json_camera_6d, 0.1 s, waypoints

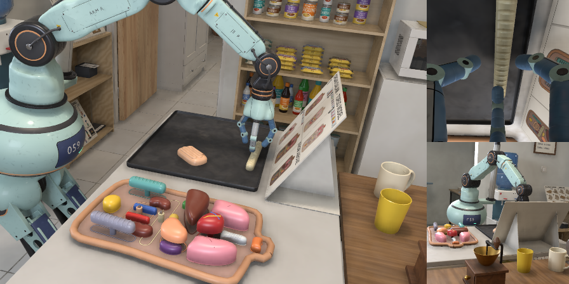R 125 4 1241, -9 90 43, 73 36 -58, 50, tips 0 -33 147, 29 17 146, -28 16 147. Base. Camera 582, 8 -90 -43
{"arm": {"position": [0.125, 0.004, 1.241], "rotation": [0.677, -0.263, 0.688, 0.730, 0.356, -0.583], "gripper": 0.050, "thumb": [0.000, -0.033, 0.147], "index": [0.029, 0.017, 0.146], "middle": [-0.028, 0.016, 0.147]}, "base": [0.000, 0.000, 0.000]}

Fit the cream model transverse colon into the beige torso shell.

{"arm": {"position": [0.139, -0.002, 1.239], "rotation": [0.256, -0.399, 0.880, 0.963, 0.189, -0.194], "gripper": 0.049, "thumb": [0.000, -0.033, 0.147], "index": [0.029, 0.017, 0.146], "middle": [-0.028, 0.016, 0.147]}, "base": [0.000, -0.001, 0.000]}
